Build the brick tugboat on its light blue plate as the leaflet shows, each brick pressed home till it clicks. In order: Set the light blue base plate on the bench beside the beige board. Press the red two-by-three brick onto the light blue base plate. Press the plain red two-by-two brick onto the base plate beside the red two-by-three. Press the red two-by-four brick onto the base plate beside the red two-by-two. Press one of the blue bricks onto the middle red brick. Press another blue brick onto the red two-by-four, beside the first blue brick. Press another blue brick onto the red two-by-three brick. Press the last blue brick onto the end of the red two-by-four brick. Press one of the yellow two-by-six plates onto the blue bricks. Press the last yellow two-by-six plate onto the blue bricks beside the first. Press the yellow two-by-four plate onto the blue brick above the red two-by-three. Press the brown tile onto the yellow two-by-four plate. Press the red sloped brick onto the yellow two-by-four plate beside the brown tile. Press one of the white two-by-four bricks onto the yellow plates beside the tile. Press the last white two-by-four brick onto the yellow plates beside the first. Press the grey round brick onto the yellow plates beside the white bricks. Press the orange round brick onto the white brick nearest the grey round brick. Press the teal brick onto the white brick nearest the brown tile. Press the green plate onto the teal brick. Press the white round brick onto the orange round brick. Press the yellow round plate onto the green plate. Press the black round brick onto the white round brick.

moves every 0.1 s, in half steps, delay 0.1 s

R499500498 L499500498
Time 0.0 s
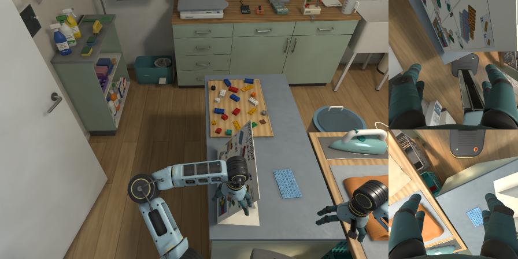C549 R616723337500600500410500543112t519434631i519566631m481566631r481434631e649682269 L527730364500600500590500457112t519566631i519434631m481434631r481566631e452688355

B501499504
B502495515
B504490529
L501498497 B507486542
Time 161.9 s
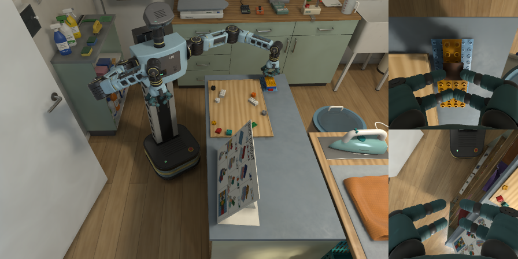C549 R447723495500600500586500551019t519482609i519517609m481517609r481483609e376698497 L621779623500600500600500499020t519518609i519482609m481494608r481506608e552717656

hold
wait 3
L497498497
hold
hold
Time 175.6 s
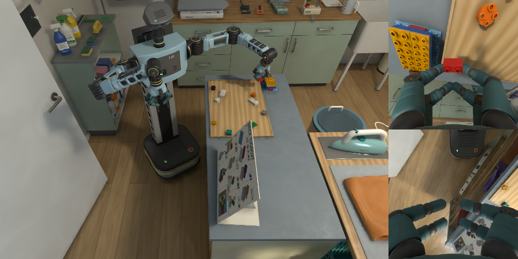C549 R447723495500600500586500551019t519482609i519517609m481517609r481483609e376698497 L604770617493595532402499481025t519520630i519479631m481494627r481504626e553717654

L593498634503532497500
L570510604503524497500
L547518572503518497500
L526516539
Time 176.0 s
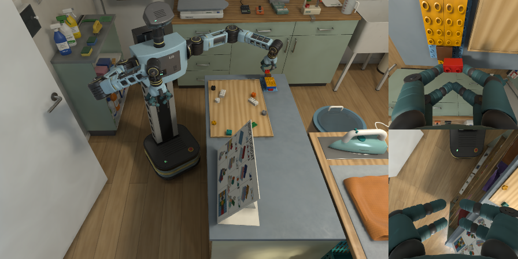C549 R447723495500600500586500551019t519482609i519517609m481517609r481483609e376698497 L617770635498594533400499496025t519520630i519479631m481494627r481504626e552716656

L512510519
hold
hold
hold
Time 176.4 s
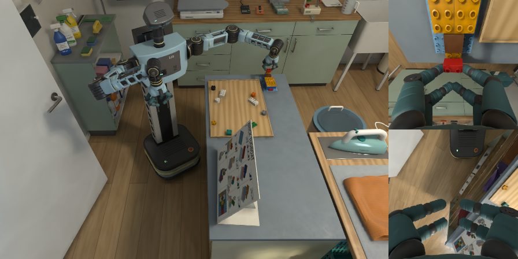C549 R447723495500600500586500551019t519482609i519517609m481517609r481483609e376698497 L621773640500594534400500500025t519520630i519479631m481494627r481504626e552717655

hold
hold
hold
L496496500
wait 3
L495508498501500497500
L493516494503500497500
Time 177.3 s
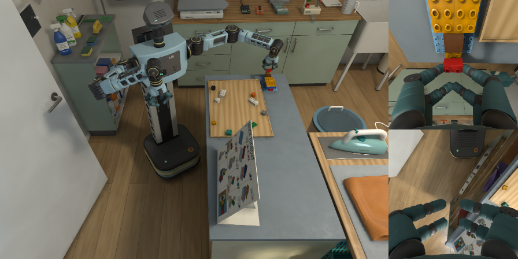C549 R447723495500600500586500551019t519482609i519517609m481517609r481483609e376698497 L621772640500594534400500500025t519520630i519479631m481494627r481504626e552717656

L495516491503500497500
L496510491
hold
L497504497
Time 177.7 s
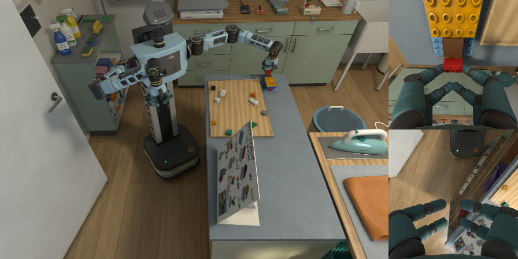C549 R447723495500600500586500551019t519482609i519517609m481517609r481483609e376698497 L620775639502594535400502500025t519520630i519479631m481494627r481504626e552717656

L497508499
L497514499
L498518501
L498522501
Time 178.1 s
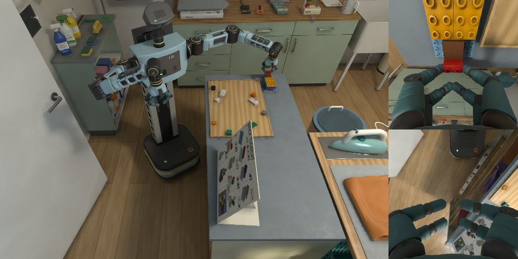C549 R446723495500600500586500551019t519482609i519517609m481517609r481483609e376698497 L620776638502594535400502500025t518520630i519479631m481494627r481504626e552717655

hold
Li500533483m500516490r500484490
L498510501t500479492i500533484m500517490r500483490
L498504501
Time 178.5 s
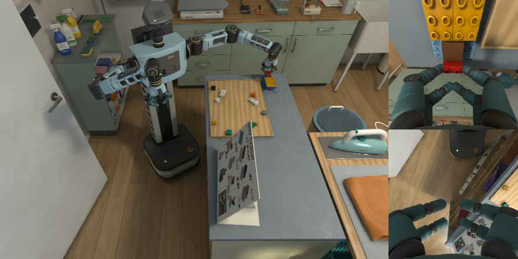C549 R446723495500600500586500551019t519482609i519517609m481517609r481483609e376698497 L620777638503594535400503500025t518519630i519478631m481494627r481504626e552717655

L500502500t500478491i500535483m500518489r500482489
L498498501
hold
hold
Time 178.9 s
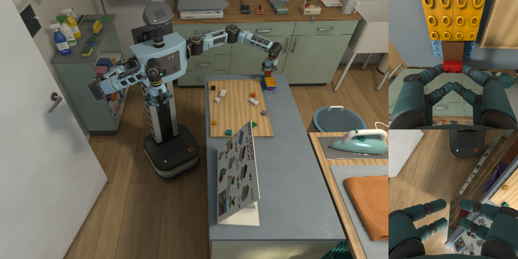C549 R447723495500600500586500551019t519482609i519517609m481517609r481483609e376698497 L620776638502594535400502500025t518520630i519479631m481494627r481504626e552717655

hold
L498498501500500500500
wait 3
Lt500481493i500530487m500515491r500485491
Lt500492498i500513496m500507497r500493497
Lt500501500i500499500m500499500r500501500
Lt500503500i500497500m500496500r500504500
Lt500504500i500496500m500495500r500506500
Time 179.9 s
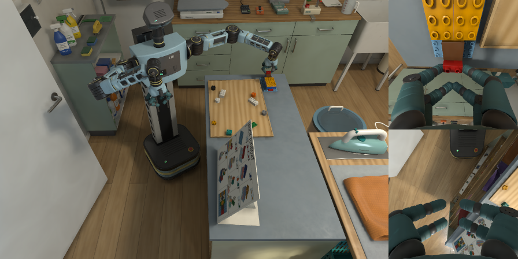C549 R447723495500600500586500551019t519482609i519517609m481517609r481483609e376698497 L620776638502594535400502500029t518522630i519476631m481492627r481506627e552717655

Lt500508500i500492500m500485502r500517502
Lt500508500i500494500m500484503r500518503
Lt500503500i500498500m500485503r500516503
Lm500491502r500509502
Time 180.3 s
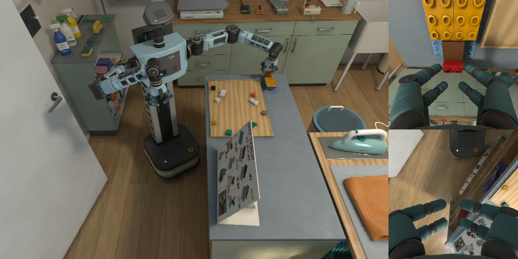C549 R447723495500600500586500551019t519482609i519517609m481517609r481483609e376698497 L620776638502594535400502500042t518529630i519471631m481479629r481521629e552717655

L498482501501500502500
L498462501501500504500t500499501r500503501
L498448501m500498501
L498446501
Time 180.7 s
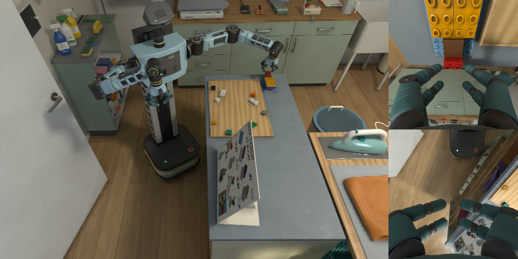C549 R447723495500600500586500551019t519482609i519517609m481517609r481483609e376698497 L621772638501594535400501500040t518528631i519472631m481473631r481527631e552716655

L496458501501500502500
hold
hold
hold
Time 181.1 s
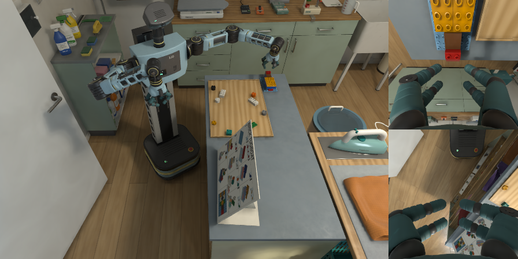C549 R447723495500600500586500551019t519482609i519517609m481517609r481483609e376698497 L620767638500593536400500500040t518528631i519472631m481472631r481528631e553716655

hold
L484490493500494500500t500504500i500497500m500497500r500504500
L466484483502488499500t500515500i500485500m500485500r500515500
L436488467504474499500t500516500i500484500m500484500r500516500
L407496453504462500500
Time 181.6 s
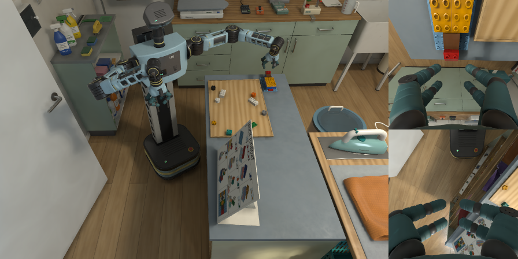C549 R447723495500600500586500551019t519482609i519517609m481517609r481483609e376698497 L618766637499593536400500496055t518536632i519465631m481465632r481535631e552716656

L377506438507448502500
L359512428508440503500
L348516424508436503500i500499500
L342518420507434506500e494504511
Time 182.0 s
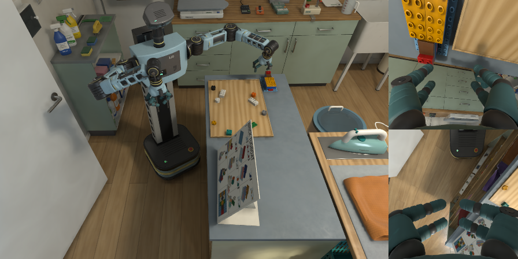C549 R447723495500600500586500551019t519482609i519517609m481517609r481483609e376698497 L599767627489592538405501469072t518544631i519456631m481456631r481544631e549715660

L342518418505432507500e497506508
L342516418505430509500e501506502
L342516418505430509500e502506499
L342516418506432510500
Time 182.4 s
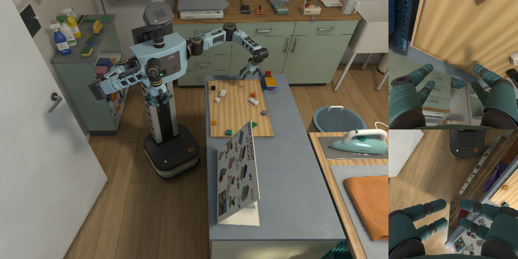C549 R447723495500600500586500551019t519482609i519517609m481517609r481483609e376698497 L574770614475591534422502437072t518544631i519456631m481456631r481544631e549716661

L343516417504432511500
L346518418504432511500
L358520426502436510500
L377522436502444510500
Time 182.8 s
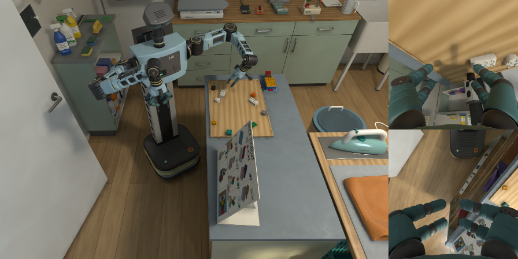C549 R447723495500600500586500551019t519482609i519517609m481517609r481483609e376698497 L549773600461589524450501414072t518544631i519456631m481455631r481544631e549716660

L409526454501458508500
L439528470500474506500
L466522483
L482512492499492503500
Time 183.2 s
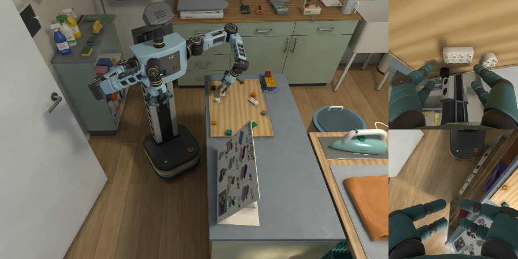C549 R447723495500600500586500551019t519482609i519517609m481517609r481483609e376698497 L536777593454587517468501405072t518544631i519456631m481456631r481544631e550717659

L493504498498496501500
hold
hold
hold
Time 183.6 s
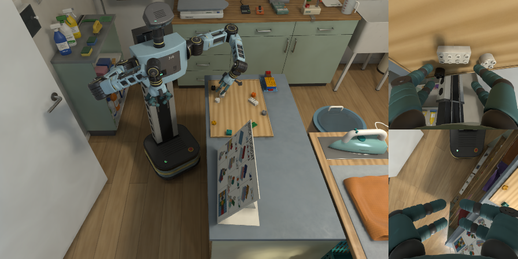C549 R447723495500600500586500551019t519482609i519517609m481517609r481483609e376698497 L534778592452587515471500404072t518544631i519456631m481456631r481544631e550717659

hold
L497514499
L496528500
L496538500498500501500
L498536501
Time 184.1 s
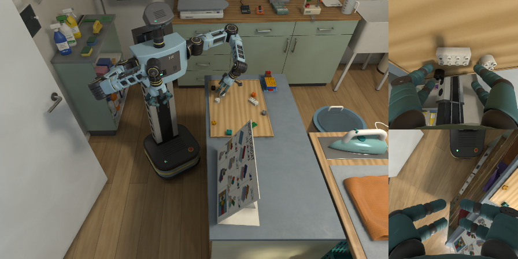C549 R447723495500600500586500551019t519482609i519517609m481517609r481483609e376698497 L534781592452587515471500404072t518544631i519456631m481456631r481544631e551717658

L498526501
L498514501499500498500
hold
hold
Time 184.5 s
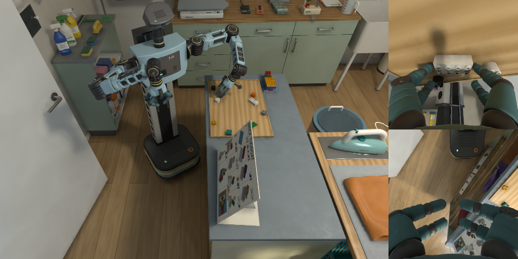C549 R447723495500600500586500551019t519482609i519517609m481517609r481483609e376698497 L534785592452587514471500404072t518544631i519456631m481456631r481544631e551717657

hold
Lt500495500i500506500m500505500r500494500
Lt500489500i500512500m500511500r500488500
Lt500489500i500512500m500511500r500488500
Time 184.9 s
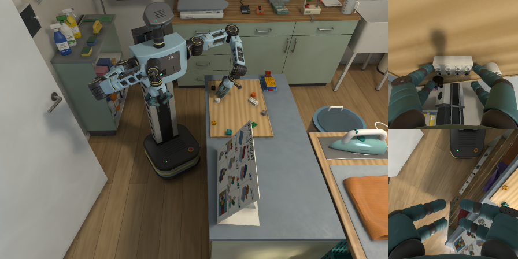C549 R447723495500600500586500551019t519482609i519517609m481517609r481483609e376698497 L534785592452587514471500404064t518540631i519460631m481459631r481540631e551717657

Lt500489500i500512500m500512500r500488500
Lt500501500i500499500m500512500r500489500
Lt500491498i500515498m500512498r500488498
Lt500481495i500531492m500524492r500476492
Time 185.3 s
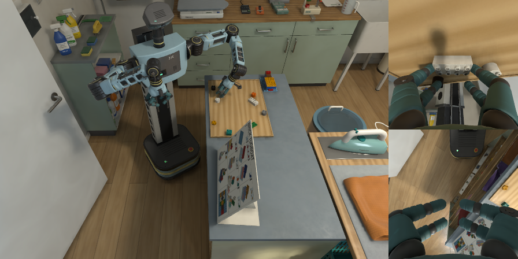C549 R447723495500600500586500551019t519482609i519517609m481517609r481483609e376698497 L534785592452587514471500404060t518537631i519461631m481473631r481526631e551717657

Lt500472492i500543486m500532486r500468486
L499496503m500526488r500474488
L503478503500496500500t501470491i500546483m500518491r500482491
L515458505500488500500t501470492m500511495r500489495
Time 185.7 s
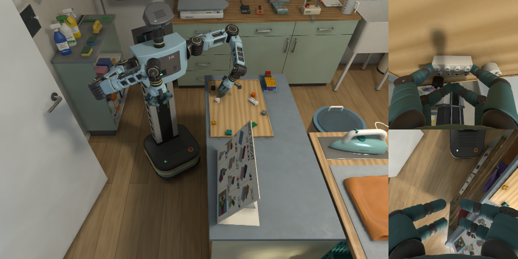C549 R447723495500600500586500551019t519482609i519517609m481517609r481483609e376698497 L534785592452587514472500404057t518535630i519462631m481494623r481505623e551717658

L549446515500466500500e476496537
L590444527500440500500e464494550
L627450541500418500500e457498555
L654456548500400500500
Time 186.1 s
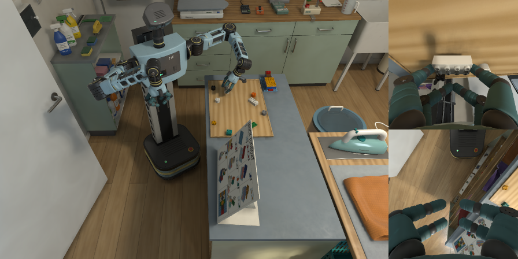C549 R447723495500600500586500551019t519482609i519517609m481517609r481483609e376698497 L546776595450587500499500400057t519535630i519462631m481494624r481505624e546716665

L667462553500392500500
L674464555500388500500
L678466555500388500500
L681466557500386500500e499504503
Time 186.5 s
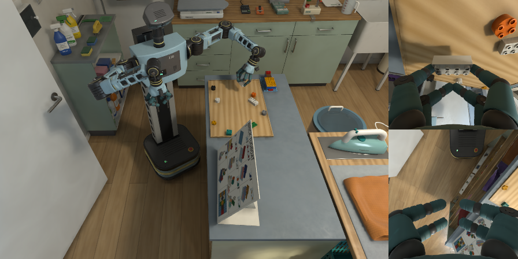C549 R447723495500600500586500551019t519482609i519517609m481517609r481483609e376698497 L574770602458586472556500417057t519535630i519462631m481494624r481505624e541715670

L681466557502386499500
L679466557502386499500
L669470555501392497500
L652478550501402497500
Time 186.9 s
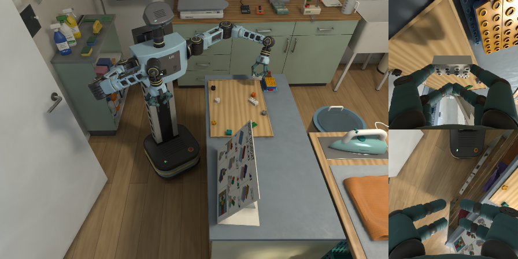C549 R447723495500600500586500551019t519482609i519517609m481517609r481483609e376698497 L603765610481586453594501465057t519535630i519462631m481494624r481505624e544715667

L617494541501424497500
L579508527501448497500
L543512518
L520508507501486497500
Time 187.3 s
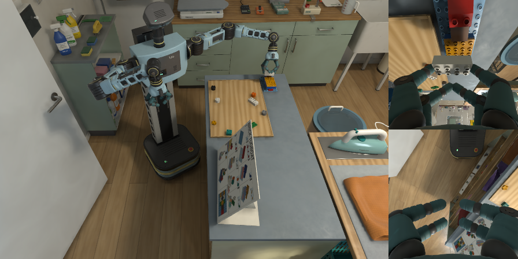C549 R447723495500600500586500551019t519482609i519517609m481517609r481483609e376698497 L619765615498586449600501498057t519535630i519462631m481494624r481505624e547715664

L506504504501494497500i501546483
Li501546483
Li501546483
Li502546483
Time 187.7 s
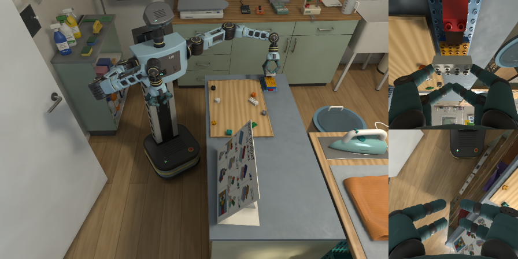C549 R447723495500600500586500551019t519482609i519517609m481517609r481483609e376698497 L620766615500586450600500500057t519535630i519462631m481494624r481505624e547715664

L498500501i502546483
L500512500500502500500i502546483
L501528497500504500500i502546483
L501538497i502546483
L499540498i502546483
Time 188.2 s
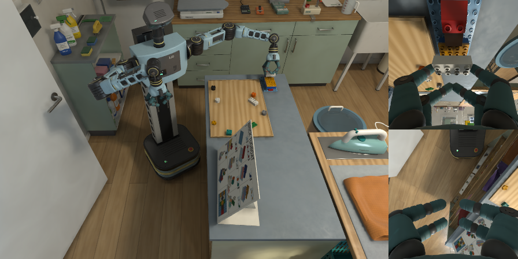C549 R447723495500600500586500551019t519482609i519517609m481517609r481483609e376698497 L621769615499587450600500499057t519535630i519462631m481494624r481505624e548716662

L499528503499502498500i502546483
L498516505i502546483
L498506507i502546483
L498506505i502546483
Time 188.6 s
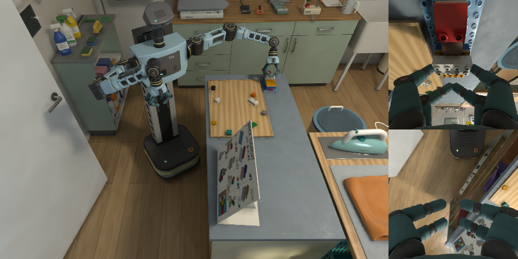C549 R447723495500600500586500551019t519482609i519517609m481517609r481483609e376698497 L621774615499586449600500498057t519535630i519462631m481494624r481505624e548716662

L497510503i502546483
L496518501t499471492i502546483
L496526501i503546483
L498532501i503546483
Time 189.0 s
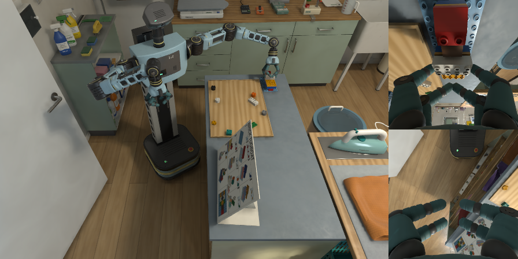C549 R446723495500600500586500551019t519482609i519517609m481517609r481483609e376698497 L621774615499586449600500498057t519535630i519462631m481494624r481505624e548716662

L498532501t501470492
L498526501
L498518501
L500510500
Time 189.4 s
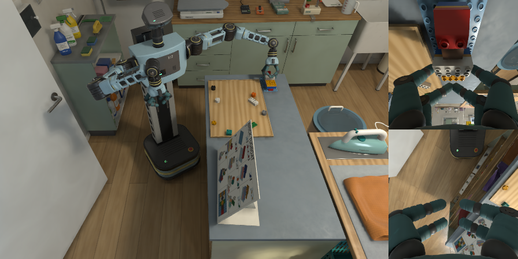C549 R446724494500600500586499551019t519482609i519517609m481517609r481483609e376698497 L621775615500586450600499499056t518536630i519463631m481494624r481505624e548716661

L500502500
L498498501
L498498501
hold
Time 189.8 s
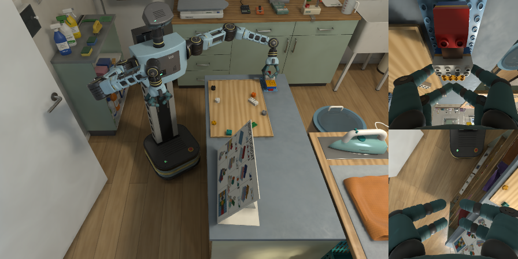C549 R447723495500600500586500551019t519482609i519517609m481517609r481483609e376698497 L621775615500587450600500498057t519535630i519463631m481494624r481505624e548716662

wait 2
Lt500484497i500524495m500506497r500494497
Lt499500500i500499500m500501500r500501500
Lt500502500i500498500m500498500r500502500
Lt500504500i500496500m500496500r500504500
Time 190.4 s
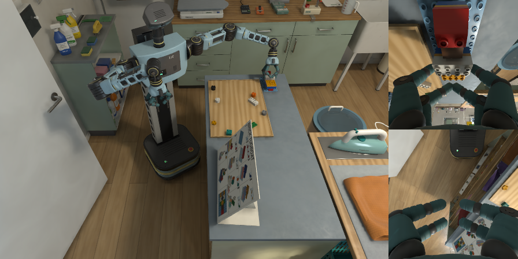C549 R447723495500600500586500551019t519482609i519517609m481517609r481483609e376698497 L621775615499586450600500498058t519536630i519461631m481493625r481506624e548716662

Lt501510500i500491500m500482503r500518503
Lt500515500i500486500m500470506r500531506
Lt500508501i500492500m500470506r500531506
Lt500499500i500499500m500478503r500523503
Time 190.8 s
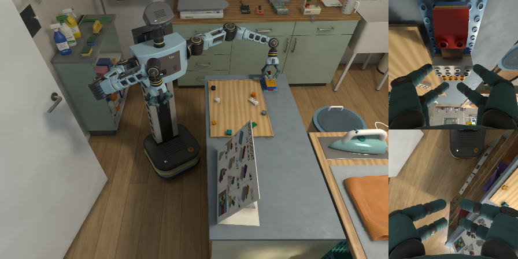C549 R447723495500600500586500551019t519482609i519517609m481517609r481483609e376698497 L621775615499586450600500498076t519545631i519453631m481480628r481520627e548716662

Li500506500m500487501r500513501
Lt500496500
L498488501
L498468501499500503500m500498500r500502500
